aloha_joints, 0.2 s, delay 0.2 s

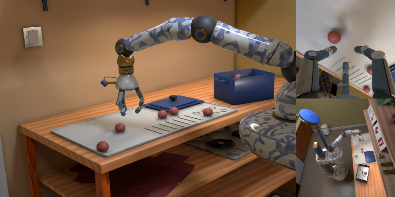R joints -37 61 -24 51 21 71 93, 617 285 83, 1 -1 -100, 27 -96 1, 52, tips 0 -34 147, 29 17 146, -29 17 146. Torso joints 579. Base. Camera -550 1218 505, 72 -65 -25, -67 -74 -4
[-0.646, 1.064, -0.412, 0.884, 0.366, 1.247, 1.619, 0.36, 0.000, -0.034, 0.147, 0.029, 0.017, 0.146, -0.029, 0.017, 0.146, 0.579, 0.000, 0.000, 0.000]

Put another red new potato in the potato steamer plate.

[-0.646, 1.061, -0.411, 0.889, 0.367, 1.245, 1.616, 0.36, 0.000, -0.034, 0.147, 0.029, 0.017, 0.146, -0.029, 0.017, 0.146, 0.579, 0.000, 0.045, 0.001]
